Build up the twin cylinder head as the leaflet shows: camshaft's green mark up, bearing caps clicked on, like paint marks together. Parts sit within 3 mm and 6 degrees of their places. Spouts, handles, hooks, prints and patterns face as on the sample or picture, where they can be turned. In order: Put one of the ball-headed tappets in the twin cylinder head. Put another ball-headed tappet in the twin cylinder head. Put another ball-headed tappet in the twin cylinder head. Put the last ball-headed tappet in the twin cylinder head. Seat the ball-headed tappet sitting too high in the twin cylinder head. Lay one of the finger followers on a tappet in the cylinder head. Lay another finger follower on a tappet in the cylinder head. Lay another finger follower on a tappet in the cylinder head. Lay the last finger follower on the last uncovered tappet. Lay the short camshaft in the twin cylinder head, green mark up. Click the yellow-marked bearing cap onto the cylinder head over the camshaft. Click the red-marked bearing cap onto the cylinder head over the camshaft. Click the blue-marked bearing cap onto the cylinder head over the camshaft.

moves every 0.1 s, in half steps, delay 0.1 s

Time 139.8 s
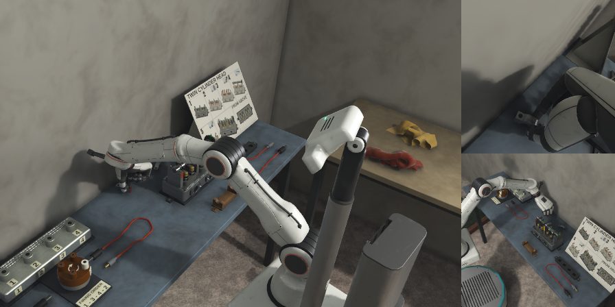C536 R426820628487599504532500595001t522550676i523583678m509562603r486557592l469556583e513719546

R512468496500510500500t501514496i502486496m500500495r500500496l501501496
R531466485500520500500m500500495r500500496
R551476476500528500500r500501496l501501497
R551494476500528500500m500500496r500501496l500501497
R536506483500522500500i502487495m500500496r500501496l500501497
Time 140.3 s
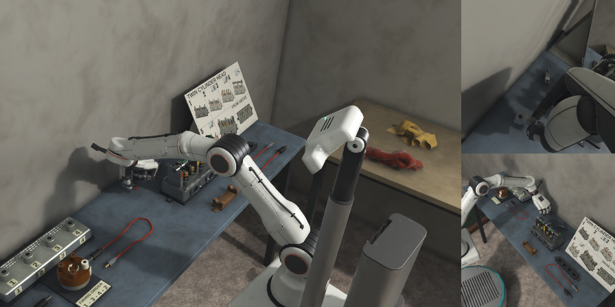C536 R434814625487599507547500588000t521551676i522582678m509561596r486557586l470557577e515714543

R520510492498514499500m500500496r500501496l500501497
Rm500500496l500501497
Rm500501497r499502498
R503498499501500498500
Rt502514496m500502498r499502498
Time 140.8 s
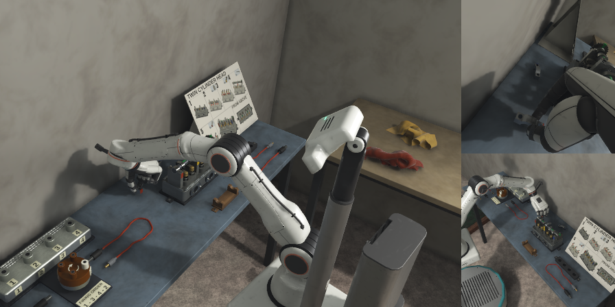C536 R437816623488599507555501584000t521551676i523582678m510562591r486559581l469559573e516714543

hold
R502500501
R503510499506502506500
R505522498511504510500
R506522496508504507500
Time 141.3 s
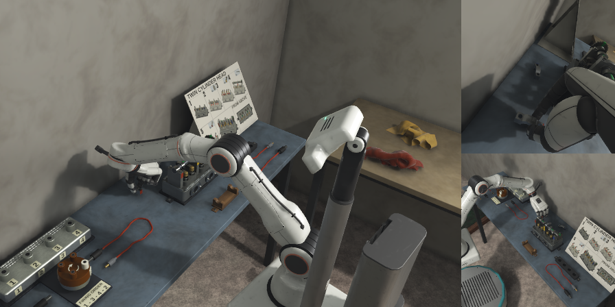C536 R437817623486598510555499583001t521551676i523582678m510564589r486560580l469559572e515714542

R503514499
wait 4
R503500499t501507498i501493498
R503502499t500499500i500499500
Ri500501500
Rt500498500i500501500
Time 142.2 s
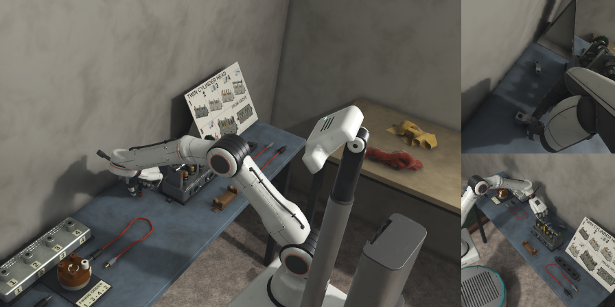C536 R437820623484598513556498582003t521550676i522583678m510564589r486560580l469559572e515714542

Rt500498500i500502500
R502496501t500497500i499503500
R502474501500494500500t500494500i499507500m500498506r500500504l500499502
R502452501500484500500t500498500i499503500m500499506r500498505l501497508
R504454501497466497500t500494500i499506500m499499511r501496506l500499506
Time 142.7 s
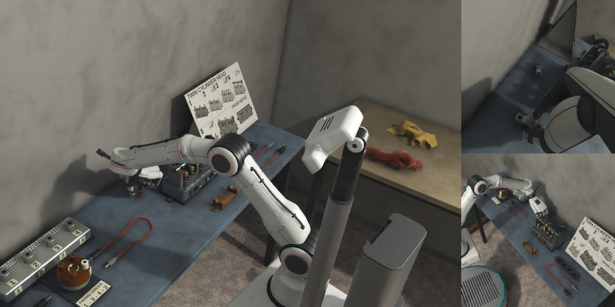C536 R437817623483598513554498584010t521544676i522588678m510563592r486560582l469558574e516713542

R503470503496450494500t500490500i500510500m499500506r500498507l500499503
R503480503496444494500t500485500i500515500m499501506l500500502
R501478503498442495500t500483500i500517500m500500503r500500506l501500502
R503476503498442495500t500486500i499513500m500500503r500500503l501500502
R504478501499442496500m500500503r500500503l501500502
